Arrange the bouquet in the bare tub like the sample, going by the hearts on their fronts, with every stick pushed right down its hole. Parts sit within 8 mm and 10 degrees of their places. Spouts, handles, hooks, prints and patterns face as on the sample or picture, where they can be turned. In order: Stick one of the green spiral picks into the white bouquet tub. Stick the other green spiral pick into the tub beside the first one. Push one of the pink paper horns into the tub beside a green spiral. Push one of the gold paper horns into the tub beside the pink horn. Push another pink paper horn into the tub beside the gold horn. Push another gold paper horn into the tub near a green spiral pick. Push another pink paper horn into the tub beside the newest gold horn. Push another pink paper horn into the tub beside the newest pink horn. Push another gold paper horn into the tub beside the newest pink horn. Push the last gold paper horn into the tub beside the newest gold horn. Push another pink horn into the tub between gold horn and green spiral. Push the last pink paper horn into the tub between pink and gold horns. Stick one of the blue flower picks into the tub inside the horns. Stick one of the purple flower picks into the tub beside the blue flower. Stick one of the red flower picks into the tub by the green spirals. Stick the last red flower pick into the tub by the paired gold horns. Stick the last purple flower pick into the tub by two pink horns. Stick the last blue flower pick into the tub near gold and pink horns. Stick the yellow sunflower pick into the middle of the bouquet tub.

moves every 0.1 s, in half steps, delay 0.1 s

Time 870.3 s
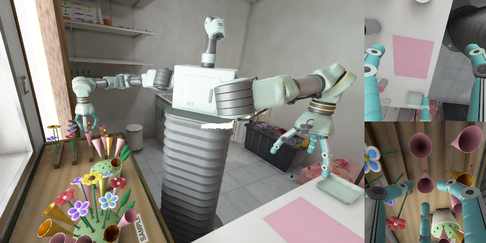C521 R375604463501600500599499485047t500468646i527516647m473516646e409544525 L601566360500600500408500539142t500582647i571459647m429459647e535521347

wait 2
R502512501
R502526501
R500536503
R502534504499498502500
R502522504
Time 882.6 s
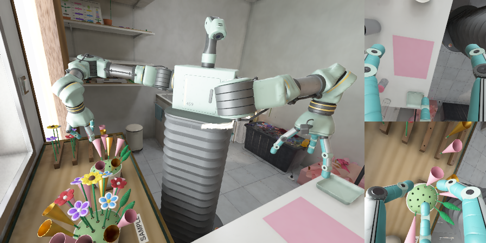C521 R398589420497593536594490532046t500469646i527515647m473516646e388520470 L601566360500600500408500539142t500582647i571459647m429459647e535520347

R436500619483518503500
R438504620483518503500
R437508618483518503500
R436514619483518503500
R437520618483520503500
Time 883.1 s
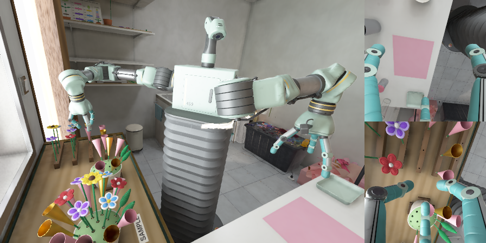C521 R384590445500597523598495520047t500469646i527515647m473516646e395533504 L601566360500600500408500539142t500582647i571459647m429459647e535521347

R439526619482520502500
R440530617480522503500
R443536614480522503500
R446540606480522503500
R458542583480520503500
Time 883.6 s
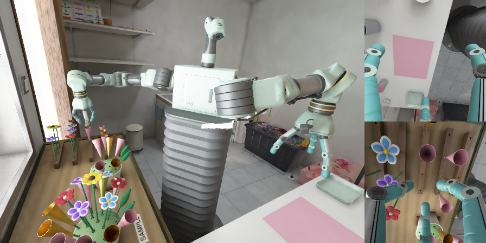C521 R371597470501600509600498505047t500469646i527515647m473516646e409544525 L601566360500600500408500539142t500582647i571459647m429459647e535521347

R471538558483516503500
R486524529490510503500
hold
hold
hold
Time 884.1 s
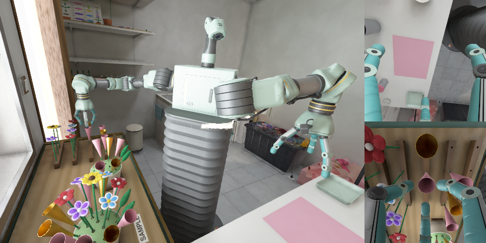C521 R365604479500600500600500496047t500469646i527515647m473516646e414548530 L601566360500600500408500539142t500582647i571459647m429459647e535521347

hold
R503498502
hold
R503506502
R505518504
R506530505500502500500
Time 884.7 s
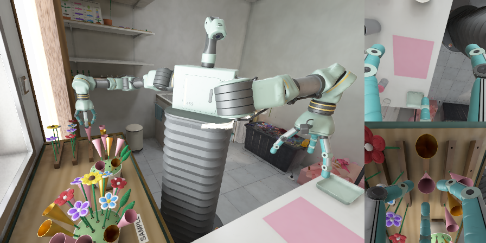C521 R365604479500600500600500496047t500469646i527515647m473516646e414549530 L601566360500600500408500539142t500582647i571459647m429459647e535521347

R506536505
R505530504
R503518502
hold
hold
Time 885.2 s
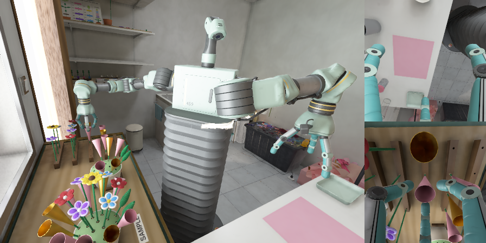C521 R366611480500600500600500495047t500469646i527515647m473516646e415551530 L601566360500600500408500539142t500582647i571459647m429459647e535521347

hold
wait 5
Rt500505500i495498500m504497500
hold
Rt500505500i495497500
Rt500504500i496497500m504498500
